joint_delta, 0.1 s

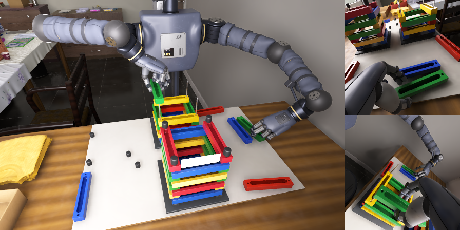R joints 116 53 -103 109 130 -63 -41, 443 -130 219, 1 0 -100, -2 100 0, 22, tips 15 27 124, 24 65 125, 6 64 126, -10 43 56, -22 42 51. L joints 81 42 -91 55 132 -85 -63, 558 262 40, -39 -8 -92, -20 98 0, 36, tips 15 -21 124, 24 -72 126, 7 -72 126, -10 -40 66, -21 -39 59. Torso joints 645. Base. Camera 1057 -193 564, -78 15 -61, 20 98 0

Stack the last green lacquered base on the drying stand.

R480506489512482524494486t502525492i498487496m499487495r500500500l500500500 L488493499489499505487500t500500500m500500500r500500500l500500500 T501 B500500500
